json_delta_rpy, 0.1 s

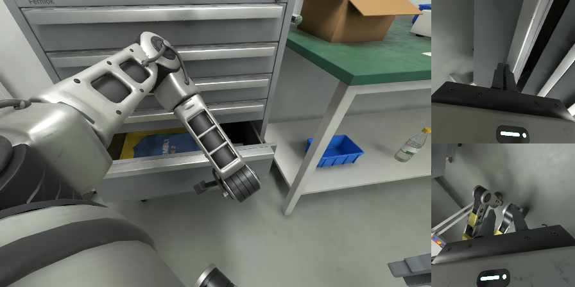R 391 -147 224, -34 47 -81, 36 -73 -57, 35. L 417 283 173, 50 59 -63, 42 48 77, 3. Base. Head 40 42. Camera 104 54 619, 57 48 -67, 64 -77 0

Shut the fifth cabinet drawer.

{"left": {"position": {"x": 7.4, "y": 8.5, "z": -0.4}, "rotation": {"roll": 0.9, "pitch": -0.9, "yaw": 0.3}, "grip": 0.06}}
